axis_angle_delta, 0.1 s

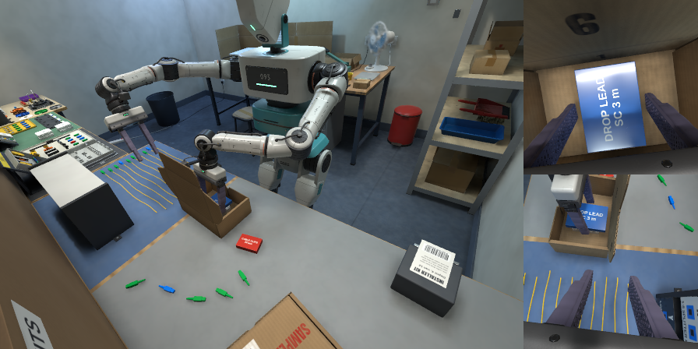R 605 -221 230, 7 50 -86, 100 -8 3, 52. L 543 7 41, 18 -1 -98, -5 -100 0, 99. Base. Camera 900 610 660, -58 -54 -60, -62 78 -11

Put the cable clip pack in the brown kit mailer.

right position: 0.0 0.0 0.0
left position: 0.0 0.0 1.0
base: 0.0 0.0 0.0
